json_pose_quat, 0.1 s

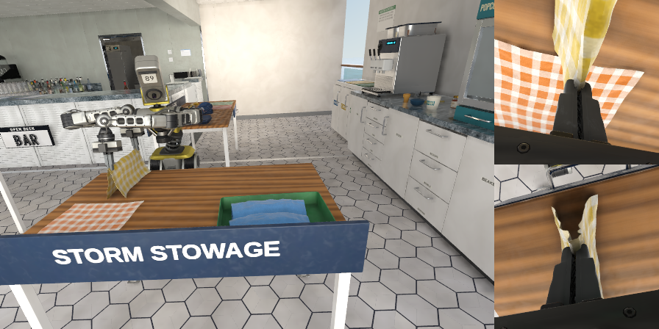R 270 -73 954, 0 0 -100, -1 100 0, 2. L 550 -74 956, 21 0 -98, -1 100 0, 2. Base. Camera 1621 593 1377, -93 -4 -38, -2 100 -6
{"right": {"position": [0.270, -0.073, 0.954], "rotation": [0.000, -0.004, 1.000, 0.000], "gripper": 0.002}, "left": {"position": [0.550, -0.074, 0.956], "rotation": [0.105, -0.003, 0.994, 0.000], "gripper": 0.002}, "base": [0.000, 0.000, 0.000]}

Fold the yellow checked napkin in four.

{"right": {"position": [0.266, -0.061, 0.971], "gripper": 0.000}, "left": {"position": [0.546, -0.059, 0.972], "rotation": [0.104, -0.004, 0.995, 0.000], "gripper": 0.000}}
